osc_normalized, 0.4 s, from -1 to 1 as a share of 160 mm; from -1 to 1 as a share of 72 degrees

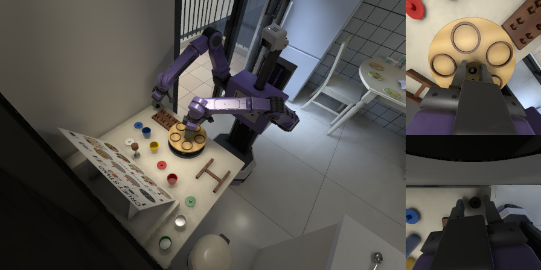R 470 -431 37, 9 -33 -94, -97 -24 0, 48. L 528 -102 89, 11 -14 -98, -79 -62 0, 33. Base. Camera 1000 298 885, -52 -33 -79, -67 73 14

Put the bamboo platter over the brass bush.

[0.000, 0.000, 0.000, 0.000, 0.000, 0.000, -0.01, 0.008, -0.009, -0.045, 0.000, -0.005, -0.003, 0.51, 0.000, 0.000, 0.000]
